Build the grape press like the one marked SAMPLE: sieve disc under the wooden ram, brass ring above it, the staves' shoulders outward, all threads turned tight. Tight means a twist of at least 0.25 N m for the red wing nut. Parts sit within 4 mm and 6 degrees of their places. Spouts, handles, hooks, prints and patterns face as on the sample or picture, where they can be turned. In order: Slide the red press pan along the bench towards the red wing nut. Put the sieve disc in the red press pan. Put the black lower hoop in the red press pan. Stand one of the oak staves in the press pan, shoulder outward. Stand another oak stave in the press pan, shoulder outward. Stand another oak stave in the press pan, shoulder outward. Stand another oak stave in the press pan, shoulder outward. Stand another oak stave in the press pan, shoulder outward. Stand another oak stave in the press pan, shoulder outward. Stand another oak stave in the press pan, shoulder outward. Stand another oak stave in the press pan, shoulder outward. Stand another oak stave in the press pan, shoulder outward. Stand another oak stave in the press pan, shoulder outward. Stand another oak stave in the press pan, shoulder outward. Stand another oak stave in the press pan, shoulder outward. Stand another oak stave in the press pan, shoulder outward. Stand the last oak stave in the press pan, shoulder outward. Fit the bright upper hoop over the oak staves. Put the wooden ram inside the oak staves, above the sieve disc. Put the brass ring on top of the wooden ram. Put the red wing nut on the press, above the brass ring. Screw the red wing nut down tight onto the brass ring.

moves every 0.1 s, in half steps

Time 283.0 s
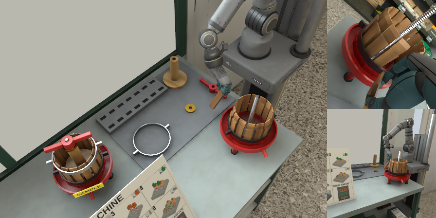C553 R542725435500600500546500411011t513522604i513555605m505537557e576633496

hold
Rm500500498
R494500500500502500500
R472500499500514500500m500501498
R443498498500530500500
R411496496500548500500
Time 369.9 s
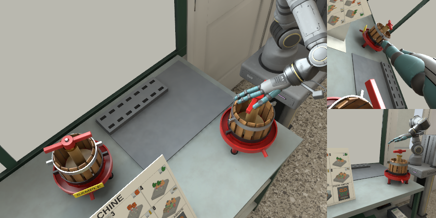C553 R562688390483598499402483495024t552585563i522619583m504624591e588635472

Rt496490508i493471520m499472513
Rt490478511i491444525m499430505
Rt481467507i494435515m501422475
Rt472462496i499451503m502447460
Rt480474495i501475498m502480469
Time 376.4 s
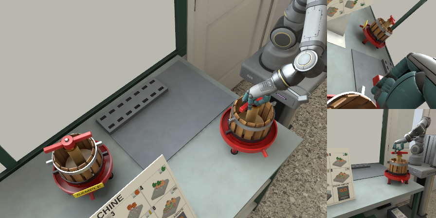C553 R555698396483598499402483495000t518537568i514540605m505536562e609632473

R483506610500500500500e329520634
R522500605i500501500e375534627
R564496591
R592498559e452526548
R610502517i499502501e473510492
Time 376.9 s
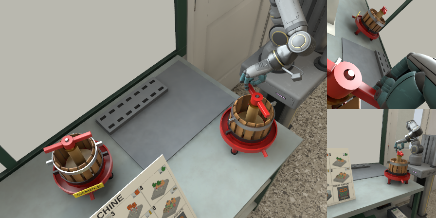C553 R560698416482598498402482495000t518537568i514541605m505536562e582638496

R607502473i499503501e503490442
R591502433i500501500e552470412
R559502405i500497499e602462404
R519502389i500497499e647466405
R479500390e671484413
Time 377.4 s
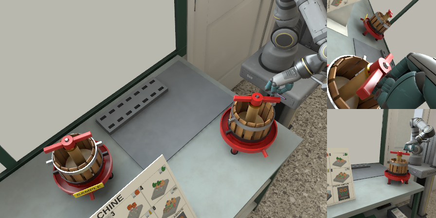C553 R577699404482598500402482495000t518537568i514540605m505536562e595633480

R446498405i500499500
R433498429i500501500
R433500456
R444500479i500501500
R455500496i500500501
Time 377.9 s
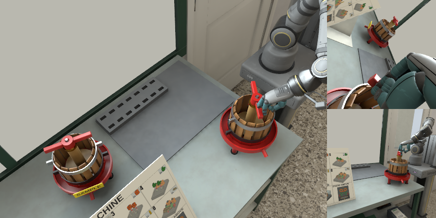C553 R566699389482598500402482495000t518537568i515539604m505536562e618635466

R469500502i500501501
R482500504i500499500
Ri499502500
hold
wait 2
R493498501i500502501
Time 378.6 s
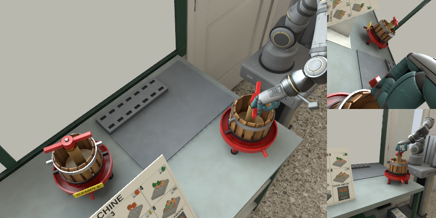C553 R563699389482598499402482495000t518537568i515538604m505536562e618635466

R487498501i500501500
R484498501i500502501
R483500502i499503501
R484500504
R483500505
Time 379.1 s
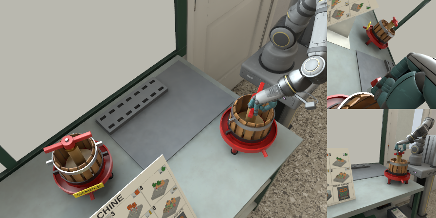C553 R560699389482598499402482495000t518537568i514540605m505536562e618635465

R484500507
R484500507
R484500507
R484500507
R484500507
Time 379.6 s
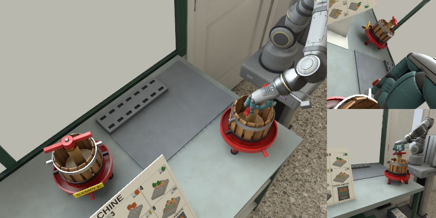C553 R557699391482598499402482495000t518537568i514540605m505536562e617635466

R486500508
R486498508
R486498511
R486498511
R487500510i500502501
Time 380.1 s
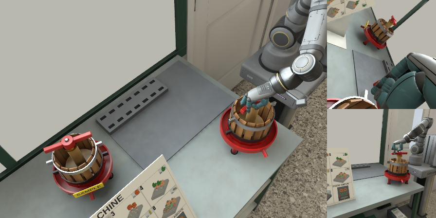C553 R555699392483598499402482495000t518537568i515540604m505536562e615634467

R487500510
R487500512
R487500512i499503501
R488500514i499504501
R488500514
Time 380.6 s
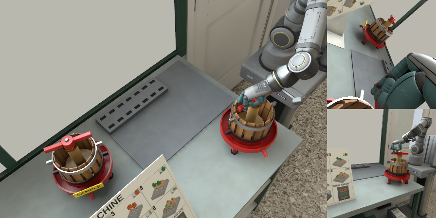C553 R553699394482598499402482495000t518537568i515539604m505536562e613633469

R488500514i499505501
R497498500
Ri499505502
hold
hold
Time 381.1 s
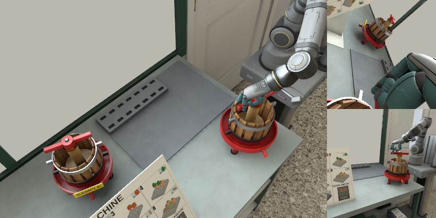C553 R553699394482598499402482495000t518537568i514541605m505536562e613633469

Ri500501500
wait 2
R494500505i500499500
R493500507
R493500507499498499500i500498500
Ri499500500
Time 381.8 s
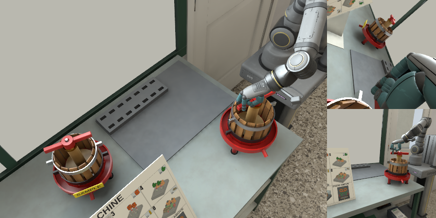C553 R552699395483598499402482495000t518537568i515540604m505536562e613633469

R497500506500500500500
R497500506
Ri499502501
hold
R494500508
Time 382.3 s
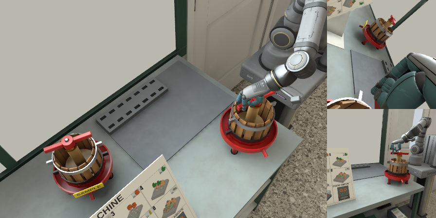C553 R552699395482598499402482494000t518537568i515539604m505536562e612633469

hold
R494498508
Ri499503501
hold
Ri499504501
hold
R498498504i499504501
R509492495
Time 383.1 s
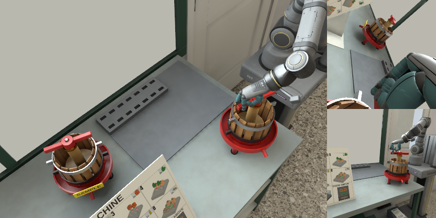C553 R552699395483598499402482494000t518537568i515538604m505536562e612633470

R515478486
R513448485i499505502
R500422486i499503501
R482400487i500501500
R471398484i500498499
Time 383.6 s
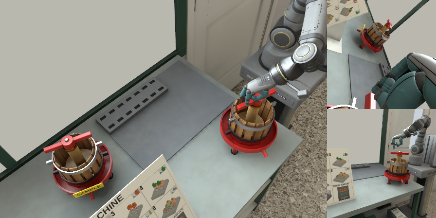C553 R553687392483598499402482495000t518537568i514542605m505536562e612633470

R465410481
R468432481i500498500
R478460488i500498500
hold
Ri500501500
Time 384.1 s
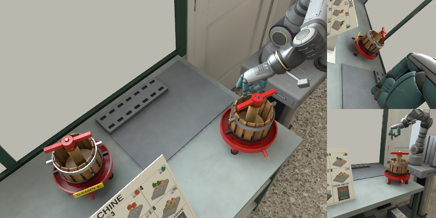C553 R548674389483598499402483495000t518537568i515539604m505536562e614634465

Ri500501500
hold
Ri500502501
Rt500500509i499512503m500500505
Rt498492526i499528504m499505521
Rt496470535i499539502m498526538
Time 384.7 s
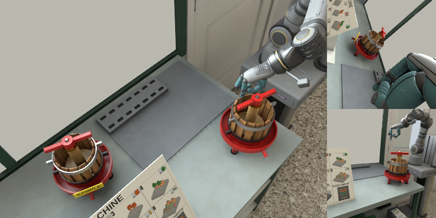C553 R548674389482598499402482495000t517534585i514554608m505537576e614634465

Rt496456526i502536499m498546536
Rt497462511i504528496m499544520
Rt499478500m501530505
Rt499491498m501514500
Rt500496499
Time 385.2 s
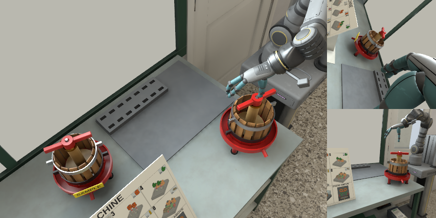C553 R548674389482598499402482495081t513491604i518588605m504588606e614634465

hold
hold
hold
Ri500501500
hold
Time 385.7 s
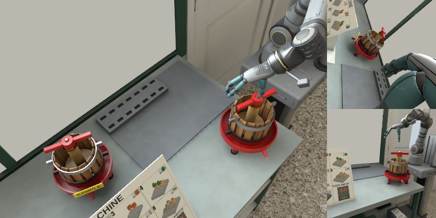C553 R548674389482598499402482495081t513490603i518589604m504589606e614634465

hold
hold
hold
hold
hold
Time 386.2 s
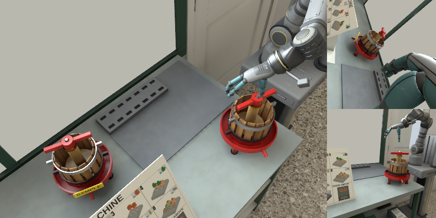C553 R548674389482598499402482495081t513490603i518589604m504589606e614634465

done
